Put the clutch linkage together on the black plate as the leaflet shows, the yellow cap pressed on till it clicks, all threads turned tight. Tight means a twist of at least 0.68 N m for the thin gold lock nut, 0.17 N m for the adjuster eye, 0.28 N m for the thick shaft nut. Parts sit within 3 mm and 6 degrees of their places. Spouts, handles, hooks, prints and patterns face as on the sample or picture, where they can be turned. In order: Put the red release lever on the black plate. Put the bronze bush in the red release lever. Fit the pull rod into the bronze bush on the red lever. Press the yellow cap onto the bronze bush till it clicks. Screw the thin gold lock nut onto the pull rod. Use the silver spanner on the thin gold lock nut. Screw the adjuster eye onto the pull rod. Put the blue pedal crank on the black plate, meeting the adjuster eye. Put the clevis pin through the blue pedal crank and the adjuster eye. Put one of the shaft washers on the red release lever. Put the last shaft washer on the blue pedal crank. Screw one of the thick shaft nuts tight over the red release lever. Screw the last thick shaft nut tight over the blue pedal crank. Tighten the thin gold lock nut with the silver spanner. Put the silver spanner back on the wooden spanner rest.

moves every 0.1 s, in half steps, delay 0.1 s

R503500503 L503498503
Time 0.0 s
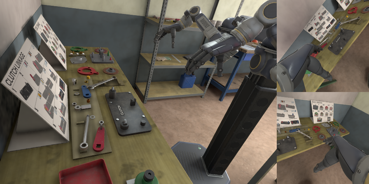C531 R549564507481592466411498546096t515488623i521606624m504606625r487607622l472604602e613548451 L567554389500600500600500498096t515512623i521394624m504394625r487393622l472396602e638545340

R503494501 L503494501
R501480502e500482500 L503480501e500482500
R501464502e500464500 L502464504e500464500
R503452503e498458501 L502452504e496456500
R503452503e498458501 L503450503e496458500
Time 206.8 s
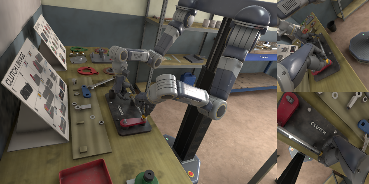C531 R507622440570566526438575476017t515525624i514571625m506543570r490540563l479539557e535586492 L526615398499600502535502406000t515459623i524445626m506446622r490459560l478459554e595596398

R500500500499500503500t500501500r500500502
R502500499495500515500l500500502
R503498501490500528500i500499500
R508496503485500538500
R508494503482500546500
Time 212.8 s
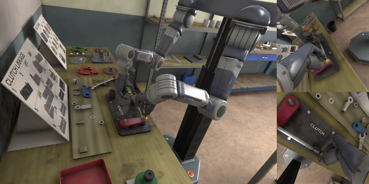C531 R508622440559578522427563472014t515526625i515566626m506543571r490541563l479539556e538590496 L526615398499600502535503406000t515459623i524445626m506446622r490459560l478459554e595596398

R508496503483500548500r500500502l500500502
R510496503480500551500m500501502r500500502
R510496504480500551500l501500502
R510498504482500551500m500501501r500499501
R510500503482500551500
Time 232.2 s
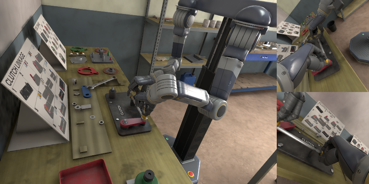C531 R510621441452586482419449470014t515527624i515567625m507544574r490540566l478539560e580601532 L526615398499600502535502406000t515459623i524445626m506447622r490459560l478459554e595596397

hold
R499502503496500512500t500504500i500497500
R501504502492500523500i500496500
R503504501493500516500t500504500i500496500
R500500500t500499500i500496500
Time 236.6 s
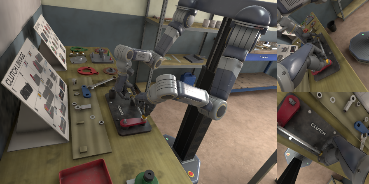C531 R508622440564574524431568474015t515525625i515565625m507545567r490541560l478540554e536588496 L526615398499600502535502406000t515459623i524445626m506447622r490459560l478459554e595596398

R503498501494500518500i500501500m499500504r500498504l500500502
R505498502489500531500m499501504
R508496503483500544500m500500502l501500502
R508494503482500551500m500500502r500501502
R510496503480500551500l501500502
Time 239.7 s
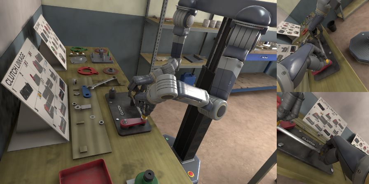C531 R509622440465593486413463468007t515530624i516558625m506544572r490540563l479539557e574602527 L526615398499600502535502406000t515459623i524445626m506447622r490459560l478459554e595596397

R492498497513500464500t502521493m500500497l501500498
R495498498515500462500i503484494m500500497r500500497l500500498
R495500498515498462500m500500497r500500497l500500498
R494500496513498462500
R492500497513500462500m500500497r500501498l500501498
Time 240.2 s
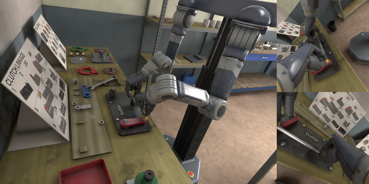C531 R509622440495600498407495465007t516529625i516557625m506544568r490540560l479539554e563602518 L526615398499600502535502406000t515459623i524445626m506447622r490459560l478459554e595596397

R494500496513500462500
R494500496513500464500
R494502496515500463500m500501497r499501499l500501499
R495502498515500462500
R495502498513500462500
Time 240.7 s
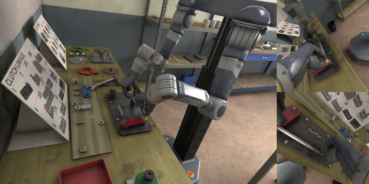C531 R508622440532594512412535467007t516529625i517557625m506545564r490541557l478541552e546596505 L526615398499600502535502406000t515459623i524445626m506447622r490459560l478459554e595596397

R495502498513500464500t502522492i502485494r500501499l500501499
R495502498513500464500
R494504496513500462500
R497502497509500470500i503484494r500502499
hold
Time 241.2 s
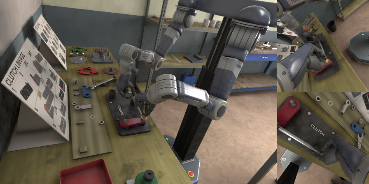C531 R508622440559577522428563473007t516530624i516558625m506546562r490542556l478542551e537590497 L526615398499600502535502406000t515459623i524445626m506447622r490459560l478459554e595596398

R500500500
hold
hold
Rt501511497i501492497
Rt500499500i500499500
Rt500498500i500501500
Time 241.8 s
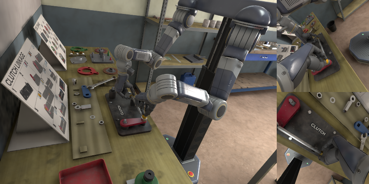C531 R508622440563574523431568474008t516529625i516559625m506546562r490543556l478542551e536588496 L526615398499600502535502406000t515459623i524445626m506447622r490459560l478459554e595596398

Rt500498500i500503500
Rt500497500i500504500
hold
Rt500498500i500503500m500500501r500499501l500500501
Rt500501500i499503500m500499505r500498504l500498504
Rm500499506r500499503l500499503
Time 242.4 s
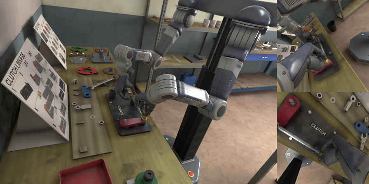C531 R508622440564574523431568474015t515525625i516564625m506545563r490543556l478542551e536588496 L526615398499600502535502406000t515459623i524445626m506447622r490459560l478459554e595596398

Rm500499504r500498506l500499504
R500500500498500505500m500499506r500499504
R503498501494500518500r500500504l501498504
R505496502490500532500m500500505r500501503
R508496503483500544500r500500502l501499503
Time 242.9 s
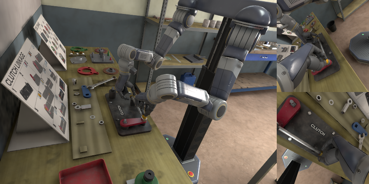C531 R508622440553582520423557471013t516527625i515566625m507543572r490541563l478539558e539591499 L526615398499600502535502406000t515459623i524445626m506447622r490459560l478459554e595596398

R508496503482500551500m500500502r500500502
R508496503482500551500r500499501
R510496503482500551500r500499501
R510498504480500551500r500499501
R510500504481500553500
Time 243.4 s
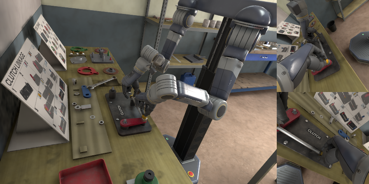C531 R509621440508600502407509465013t516527625i515566625m507543574r490540566l479539559e557601514 L526615398499600502535502406000t515459623i524445626m506447622r490459560l478459554e595596398

R510502504481502553500
R510504503480502551500
R508504503483500553500t499500500
R508504503485500547500
R507504501487500538500
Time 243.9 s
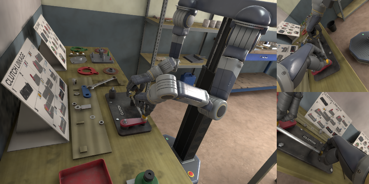C531 R509621440462591485414459468013t515527625i515566625m507543574r490540566l479539559e577602529 L526615398499600502535502406000t515459623i524445626m506447622r490459560l478459554e595596397

R504504500491500525500
hold
R498502501499500503500
hold
hold
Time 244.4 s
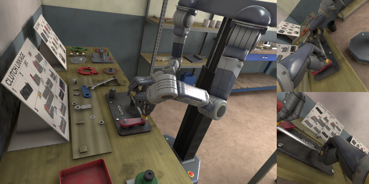C531 R510622440452585481420448470013t515527625i515566625m507543574r490540566l479539559e580601532 L526615398499600502535502406000t515459623i524445626m506447622r490459560l478459554e595596397

R500500500498500505500t500506500i500496500
R501502502497500510500
Rt500506500i500496500
R500500500499500503500t500500499i500495500
hold
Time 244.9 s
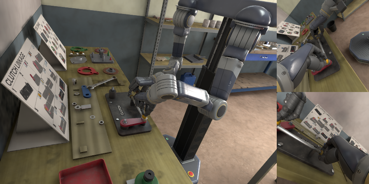C531 R510622441448583480422444471008t515530625i515562625m507543574r490540566l479539559e581601533 L526615398498600502535502406000t515459623i524445626m506447622r490459560l478459554e595596397

Ri500495500
Rt501508499i501496499
R497500499501500497500t502516496i502490496m500500498r500500498l500500498
R496500500505500485500t502523493i503483493m500500497r500500497
R493498499508500473500t502522493i503482493l501500497
R492496497512500467500m500500497r500500497
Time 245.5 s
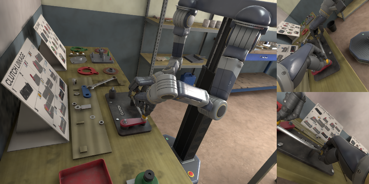C531 R509622441454587482418451470006t515531624i516559625m507543572r490540564l478539557e579602531 L526615398498600502535502406000t515459623i524445626m506447622r490459560l478459554e595596397

R492496497512500467500m500500497r500500497l501501498
R494498496512500467500m500500497l501501498
R495498498512500467500i503484494m500500497r500500497l500500498
R495498498514498466500m500500497l500500498
R494500496514498466500
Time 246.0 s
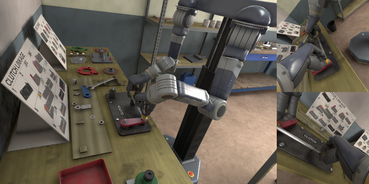C531 R509622440483598493408481466006t515530625i516558625m507544568r490540560l479540554e567602522 L526615398499600502535502406000t515459623i524445626m506447622r490459560l478459554e595596397

R494500496512500467500m500500497r500501498l500501498
R495500498512500465500
R495500498512500465500
R494500496512500467500m500501498r499501498l500501499e441482466
R494502496512500467500
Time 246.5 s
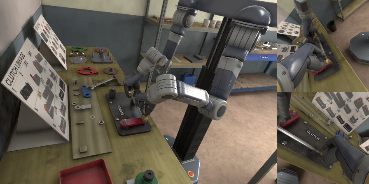C531 R508622440514599505407515465006t515530625i517558625m507544564r491541558l479541552e552599512 L526615398499600502535502406000t515459623i524445626m506447622r490459560l478459554e595596397

R495502498512500465500
R495502498512498465500t502522492r500502499
R494502496512498467500
R494502496512500467500
R497502497512500467500
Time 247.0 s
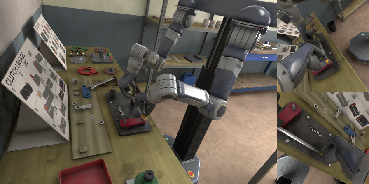C531 R508622440544588516417547468007t515530625i517558625m507545563r490543556l478542551e541593503 L526615398499600502535502406000t515459623i524445626m506447622r490459560l478459554e595596398

R497502497512500467500
R497502497511500469500
R497502497507500480500
hold
hold
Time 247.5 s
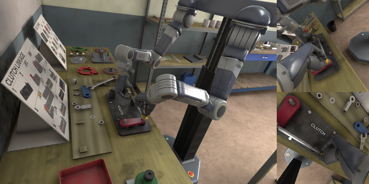C531 R508622440564573524431568474007t515530625i517558625m507545563r490543556l478542551e534588497 L526615398499600502535502406000t515459623i524445626m506447622r490459560l478459554e595596398

Rt502517495i501488496
Rt500506499i500496499
Rt500499500i500501500
Rt500498500i501502500
Rt500497500i500503500
Rt500496500i500504500
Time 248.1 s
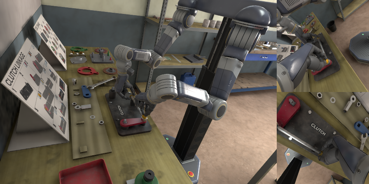C531 R508622440564574523431568474011t515527625i516561625m507545563r490543556l478542551e535588497 L526615398499600502535502406000t515459623i524445626m506447622r490459560l478459554e595596398

hold
Rt500499499i499503500m500499504r500499502l500499502
Rt500501499i499502500m500499506r500498506l500499503
Ri499502500r500499505l501497504
Rt500501500m500498504r500499503l501499505
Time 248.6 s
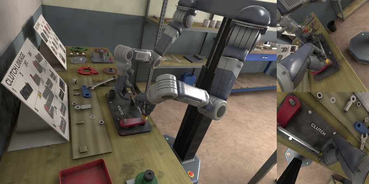C531 R508622440564573523431568474014t515526624i515566625m507544568r490541560l478540554e534588497 L526615398499600502535502406000t515459623i524445626m506447622r490459560l478459554e595596398

Rm499500505r500500502l500500503
Rt500501500m499500505r500500502l500500503
R503498501496500512500r500500502
R505496502491500525500r500500502
R506496504485500538500m500501501r500500502l501500502
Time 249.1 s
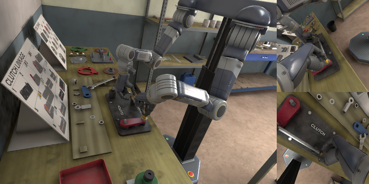C531 R508622440557580521425560471013t515527624i515567625m506543573r490541563l478539558e537590499 L526615398499600502535502406000t515459623i524445626m506447622r490459560l478459554e595596398

R508496503483500548500r500500502
R510496503482500551500
R510496503482500551500r500499501
R509498505480500551500r500499501
R510500504480500551500
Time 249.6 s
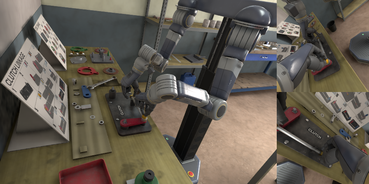C531 R508622440513599504407514465014t515527624i515567625m506544574r490540566l479539560e554600513 L526615398499600502535502406000t515459623i524445626m506447622r490459560l478459554e595596398

R510500504481502553500
R508502503481502553500
R510502503483500553500
R508504503482500551500
R508504503485500543500
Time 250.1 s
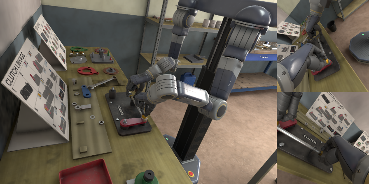C531 R509621440469594488412467467014t515527624i515567625m506544574r490540566l479539560e572602526 L526615398499600502535502406000t515459623i524445626m506447622r490459560l478459554e595596397

R507506501489500531500
R502504499494500518500
hold
hold
hold
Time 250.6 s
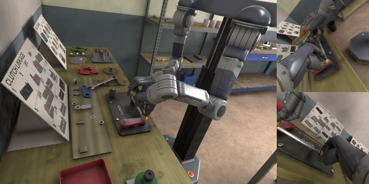C531 R510621440452586481420448470014t515527624i515567625m506544574r490540566l479539560e581601532 L526615398499600502535502406000t515459623i524445626m506447622r490459560l478459554e595596397

R500502500499500503500t500504500i500495500
hold
Rt500504500i500495500
R498500501t500499500i501495500
Ri501495500
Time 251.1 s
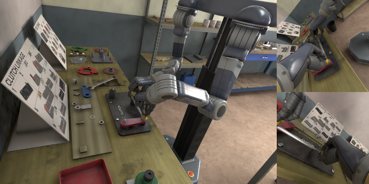C531 R510622440451585481421447470009t515528624i516560626m506544574r490540566l479539560e581601532 L526615398499600502535502406000t515459623i524445626m506447622r490459560l478459554e595596397

Ri501495500
Rt500506499i500495498l500500499
Rt501514497i501489496m500500498r500500497l500500498
R496500500505500485500t502521494i503483493m500500497l500500497
R493498499510500472500i503482492r500500497
R492498497513500464500t501521493i503481492m500500497r500500497l501500497
R494498496513500464500m500500497r500500497
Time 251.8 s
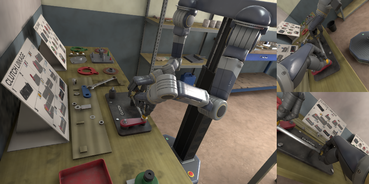C531 R509622440463592485414460468006t515530624i516558625m506544571r490540563l479539557e576602528 L526615398498600502535502406000t515459623i524445626m506447622r490459560l478459554e595596397

R495498498513500464500i503483493m500500497r500500497l501501498
R495498498513500462500t502522493m500500497r500500497l500500498
R494498496515500462500
R494500496515500463500i503483494m500500497r500501497l500500498
R495500498513498464500
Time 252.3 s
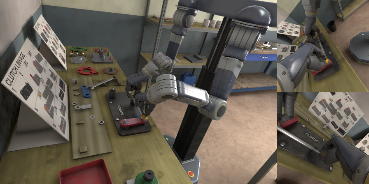C531 R509622440496600498406495465007t515529625i516557624m506544567r491540559l479539554e560601517 L526615398499600502535502406000t515459623i524445626m506447622r490459560l478459554e595596397

R495500498513498462500
R492500497513500462500t502523492m500500497r499501499l500501499
R492502497513500462500
R495502498513500464500
R495502498513500464500m500501499r500501499l500501499
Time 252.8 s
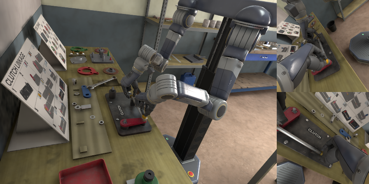C531 R508622440530595511411531466007t515529625i516557625m506544563r490541557l478541552e546596507 L526615398499600502535502406000t515459623i524445626m506447622r490459560l478459554e595596397

R495502498513500462500
R495502498513500462500
R495502498513500464500
R495502498512500467500
R497502497507500480500
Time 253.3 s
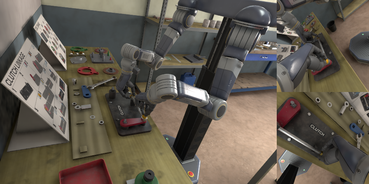C531 R508622440559578522427563472007t515529625i516558625m506545563r490542556l478542551e535589498 L526615398499600502535502406000t515459623i524445626m506447622r490459560l478459554e595596398

R499500498503500492500
hold
hold
Rt501517495i502487495r500501500
Rt500506499i501495499
Rt500499500i500501500r500499500
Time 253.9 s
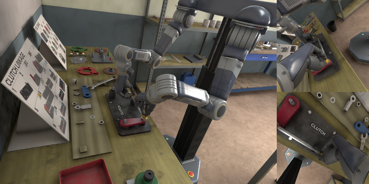C531 R508622440564573523431568474008t515529625i516558625m506545563r490542556l478542551e534588497 L526615398499600502535502406000t515459623i524445626m506447622r490459560l478459554e595596398

Rt500498500i500502500r500499500
Rt500497500i499503500
Rt500496500i499504500
Rt500498500i499506500m500498504r500500503l500499501
Rt500500499m500499504r500499503l501498505
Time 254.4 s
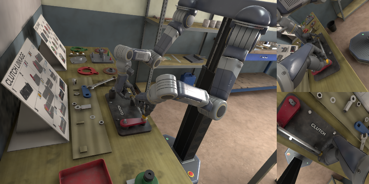C531 R508622439564573524432568474015t515525625i515563626m506545563r490542557l478541551e534588497 L526615398499600502535502406000t515459623i524445626m506447622r490459560l478459554e595596398

Rt500502500i500503500m500500506r500499507l500499504
Rt500502500m500500503l500499503
Rt500501500m500498505l500500502
Rm500498504r500500502
R501500502499500503500m500500505r500500502l501500502
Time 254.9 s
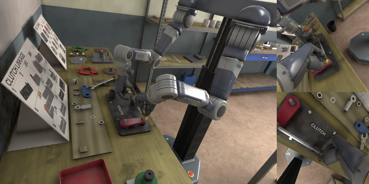C531 R508622439564573524432568474013t515527625i515567626m506542571r490540564l478540556e534588497 L526615398499600502535502406000t515459623i524445626m506447622r490459560l478459554e595596398

R501500502495500513500m500500502r500500502
R503498501491500525500m500501502l500500502
R505496502487500538500r500500501
R508496503483500548500
R510496504482500551500l500500501
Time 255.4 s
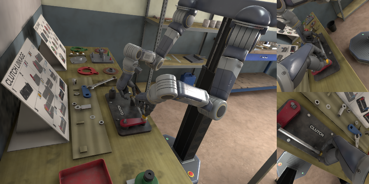C531 R508622440541590515416544468014t515526625i515567626m507543574r490540566l478540559e542594504 L526615398499600502535502406000t515459623i524445626m506447622r490459560l478459554e595596398

R510498504482500551500
R510498503480500551500
R510498503480500551500t500501500
R510500504481500553500
R510504504481502553500
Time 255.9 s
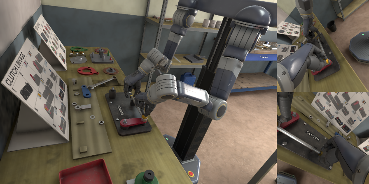C531 R509621440493600497407493465014t515526625i515567626m507543574r490540566l478540559e563602519 L526615398499600502535502406000t515459623i524445626m506447622r490459560l478459554e595596397

R508504503480502551500
R508504503482500551500
R508504503485500543500
R507506501490500532500
R502504499494500518500
